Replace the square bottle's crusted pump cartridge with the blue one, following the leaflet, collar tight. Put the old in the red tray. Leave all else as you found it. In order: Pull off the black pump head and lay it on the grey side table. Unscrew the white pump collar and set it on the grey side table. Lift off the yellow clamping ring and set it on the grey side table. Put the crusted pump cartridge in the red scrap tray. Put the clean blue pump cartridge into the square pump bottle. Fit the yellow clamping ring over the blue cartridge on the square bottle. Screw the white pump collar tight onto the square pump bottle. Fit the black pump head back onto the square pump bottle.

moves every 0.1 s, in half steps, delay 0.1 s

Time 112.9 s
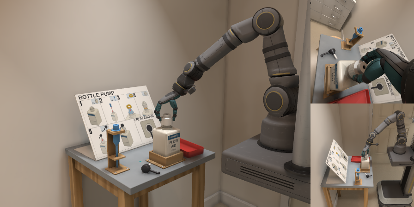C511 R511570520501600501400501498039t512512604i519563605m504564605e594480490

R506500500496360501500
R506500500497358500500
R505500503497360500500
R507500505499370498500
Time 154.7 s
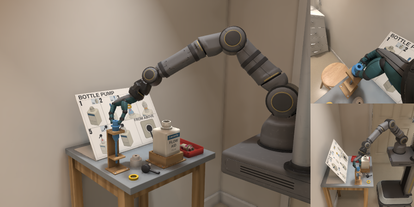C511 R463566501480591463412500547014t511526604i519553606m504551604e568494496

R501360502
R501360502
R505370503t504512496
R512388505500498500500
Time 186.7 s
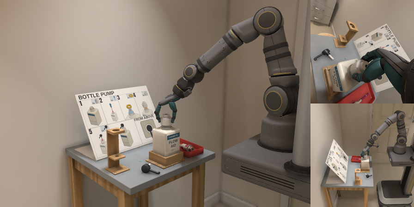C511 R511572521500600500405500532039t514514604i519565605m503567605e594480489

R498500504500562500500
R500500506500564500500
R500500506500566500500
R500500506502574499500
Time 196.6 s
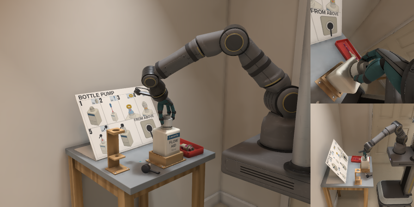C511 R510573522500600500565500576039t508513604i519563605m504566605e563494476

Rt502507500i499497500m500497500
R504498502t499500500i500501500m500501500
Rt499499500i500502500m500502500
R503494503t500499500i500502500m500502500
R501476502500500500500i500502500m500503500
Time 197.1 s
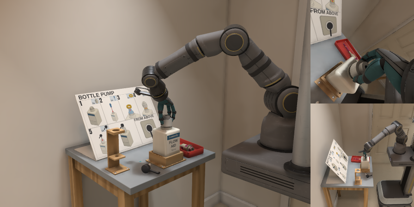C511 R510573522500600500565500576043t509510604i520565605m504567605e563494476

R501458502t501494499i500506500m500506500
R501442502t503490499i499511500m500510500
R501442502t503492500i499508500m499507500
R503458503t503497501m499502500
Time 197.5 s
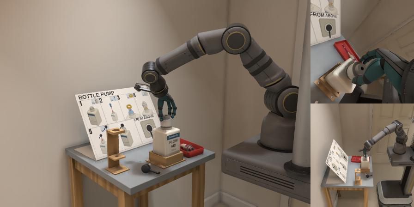C511 R511568522500600500565500576055t509505604i519571605m504573606e565493476

Rt502501501i499501500
hold
hold
hold
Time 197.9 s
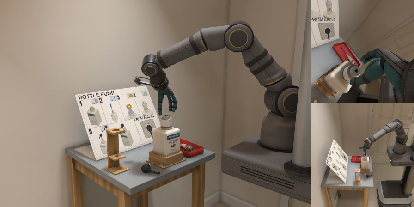C511 R511562522500600500565500576061t513502605i518575605m503576606e566491476

Ri499501500m500499499
Rt500497500i498505500m500487496
Rt500492500i497509500m500473484
Rt500489499i496511499m501465466
Rt500490498i497508498m502475463
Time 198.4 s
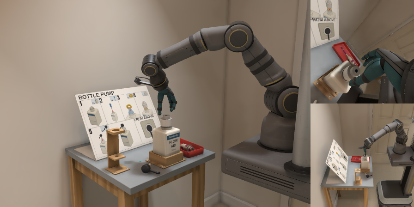C511 R511562522500600500565500576059t512497605i515583605m503554595e566491476

hold
hold
Rm500500496
hold
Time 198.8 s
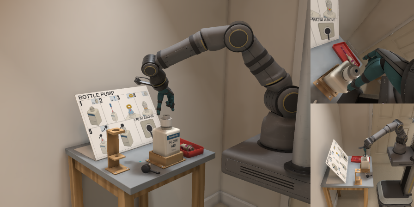C511 R511562522500600500565500576059t512489603i513585605m505537563e566491476

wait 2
R494492492499492496500t500507501i499498500
R485488482498480491500t500513501i499492500
R467488457497456481500t500516501i500489500
R453494438495432473500t500513500
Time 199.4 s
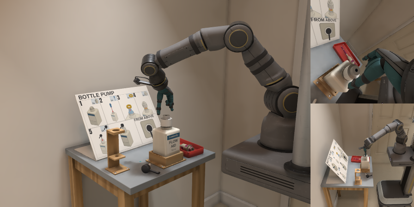C511 R510562521502600500563499578051t513496604i512581606m505537562e566492476

R441512424495406463500t500506500i500492499
R442528421491390455500t500505500i500496500
R445546426492378450500i500499500
R451556432492374450500t501512500i501492500m500500499
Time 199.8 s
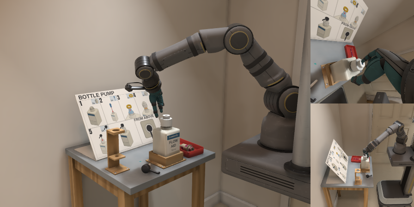C511 R502563511520598502522494597034t513507604i513570605m505537562e564494472

R457568439492372450500t500501500i500498500m500499500
R462578443492372450500t500507499i500491499
R466598447492374450500t500496500i500503500m500500501
R470616449492376450500i500503500
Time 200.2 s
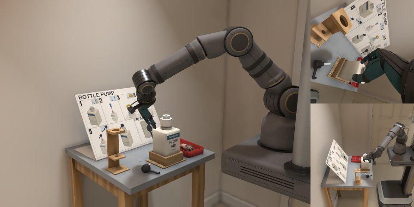C511 R495572501541589520452502588025t513513604i513566605m505536562e562495469

R477630460492392457500
R486630470493412464500
R491610484494440477500
R499582493496462485500
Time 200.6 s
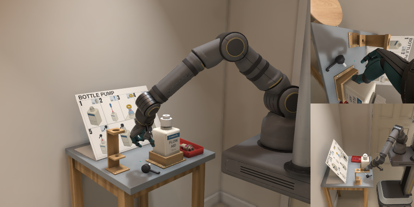C511 R491591494543579544413524543030t513511604i513568605m505537563e557500469

R500548497
R501524502
hold
hold
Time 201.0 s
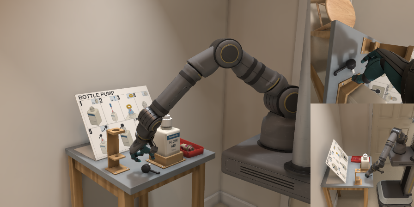C511 R490602493541577550409530528030t513510604i513568605m505537563e554504469

hold
hold
R500508503
R498520501
R498534501
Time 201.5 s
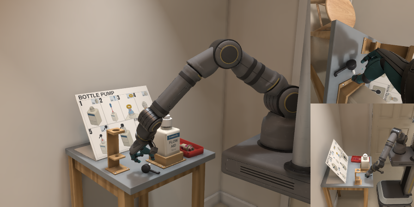C511 R490603493540577549409530528030t513510604i513568605m505537563e554505469

R500542500
R500540500
R500532500t500504500i500497500
R501520502t500506500i500492500
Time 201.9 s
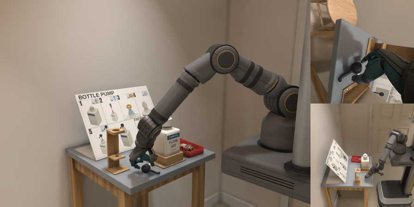C511 R490609493541577549409530528030t513510604i513568605m505537563e551508468

R503512503i500490500
Rt500505500i500495500
Rt500504500i500496500
Rt500499500i500499500
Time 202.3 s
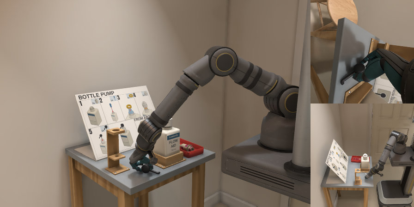C511 R490612493540577549409530528020t513516605i513560605m505537563e551510468

Rt500505499i500494499m500500499
Rt501509498i501490498m500500497
Rt501507499i501493499
Rt501508499i501492499m500500497
Ri501491498m500500497
R500490500499500498500t501509499i501490498
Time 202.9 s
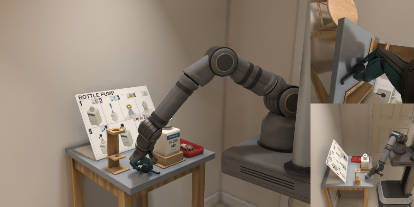C511 R490612493540577549409530528018t513517604i513558605m505537560e551510468

R501478502t501510498m500500497
R501450504493498501500
R504420507485498504500t500511498i501490498m500500498
R506388513472498508500i501489497m500500498
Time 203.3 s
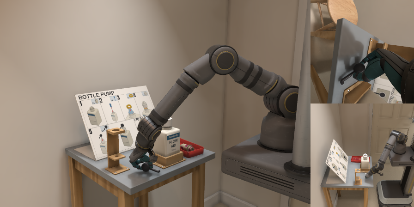C511 R490609493541577549409531528018t513518604i513558606m505537556e552508469

R512364521461498509500t500511498m500500498
R520350533447498511500t501513497i501487496
R527346545432496515500t501515497i502486496m500501498
R535348557419494519500t501517496i502484495
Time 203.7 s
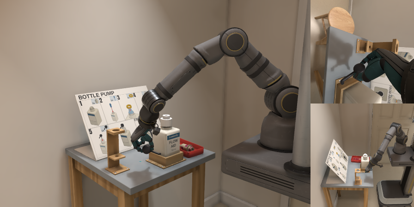C511 R491590495536587534407531521017t513517604i513558605m505537554e563494478

R541356567407494523500t502519496i503483495
R546364576398494525500
R551372585390492527500
R556382594389492530500t501517496
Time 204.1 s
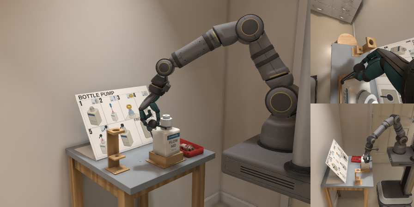C511 R497568503526596491404527504017t513518605i514557605m505538552e581485493

R560400599397492529500
R558428595413494526500t501516496i501484495
R551464580430494519500
R539496559449496514500t501515496i501485495
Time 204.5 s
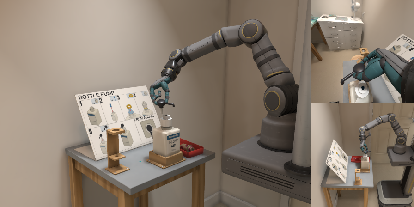C511 R506550516514580441401509490017t513518605i514558605m505538552e589489509

R524516535468498509500i502485496
R511522517483500504500i502486496
R504516505t501517496i502484496
R501510502t501518496i502483495
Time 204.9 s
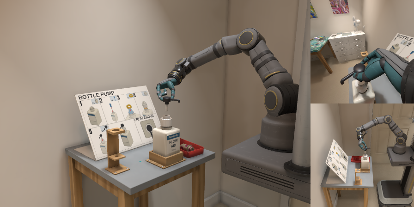C511 R511550523510565425401500487017t513518604i513557605m505538552e591496519

R501506502i503483495
R501506502t501516496i503484495
Rt501515497i503485496
Rt501514497i502486496
